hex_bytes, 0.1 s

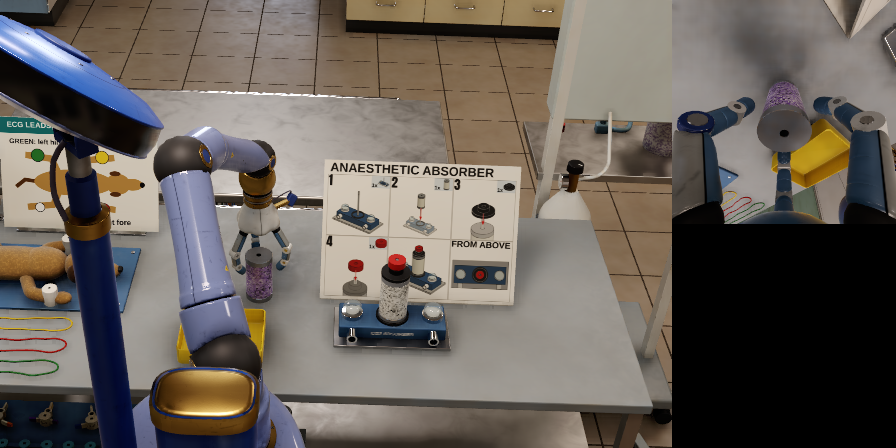R -120 1293 1640, 0 100 0, 22 -1 -98, 75, tips 0 -45 147, 40 23 147, -39 23 146. Base. Camera 1391, 2 59 81, 100 -3 0

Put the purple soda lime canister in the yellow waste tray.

7FD8028128008008009CC8008318007D27E88008257E9800800800800
